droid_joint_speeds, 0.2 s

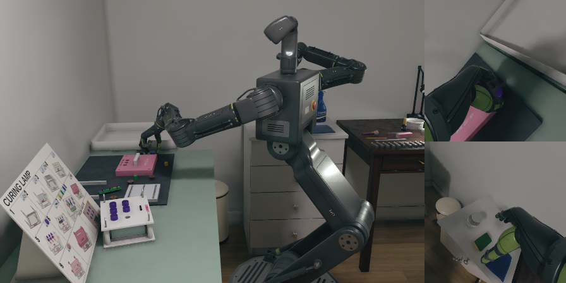R joints 85 130 -63 125 82 -76 39, 221 -566 258, 2 -1 -100, 74 -67 2, 96, tips 15 -12 123, 21 106 124, 4 106 125, -13 107 122, -28 104 102. L joints 66 17 -70 72 31 -78 66, 631 87 35, 0 0 -100, -97 -23 0, 33, tips 15 -23 125, 24 -71 125, 6 -71 125, -10 -40 66, -22 -39 59. Torso joints 379. Base. Camera -469 1526 661, 45 -84 -31, -88 -47 -2

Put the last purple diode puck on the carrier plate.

[0.00, 0.00, 0.00, 0.00, 0.00, 0.00, 0.00, 0.00, 0.000, 0.000, 0.000, 0.000, 0.000, 0.000, 0.000, 0.000, 0.000, 0.000, 0.000, 0.000, 0.000, 0.000, 0.000, -0.04, -0.01, -0.01, -0.04, -0.04, 0.05, 0.01, 0.65, 0.000, 0.000, 0.000, 0.000, 0.000, 0.000, 0.000, 0.000, 0.000, 0.000, 0.000, 0.000, 0.000, 0.000, 0.000, 0.000, 0.000, 0.000, 0.00]
